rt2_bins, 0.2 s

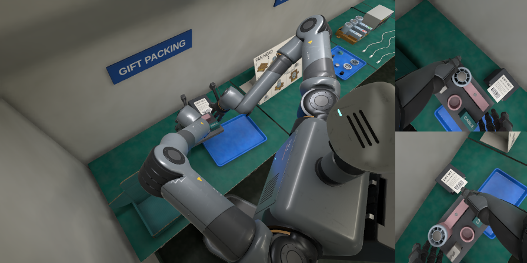R 462 -252 994, 55 52 -65, -16 -70 -70, 28, tips 58 103 74, 33 143 97, 6 153 101, -22 144 97. L 490 -209 995, -24 -72 -66, -56 -45 69, 29, tips 58 -103 74, 33 -143 96, 6 -153 101, -22 -144 97. Base. Camera 247 271 1838, 21 -45 -87, -89 -46 2

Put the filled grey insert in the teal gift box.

0 128 128 128 128 128 128 184 128 128 128 128 128 128 128 128 128 128 128 128 128 128 128 128 128 128 183 128 128 128 128 128 128 128 128 128 128 128 128 122 128 128
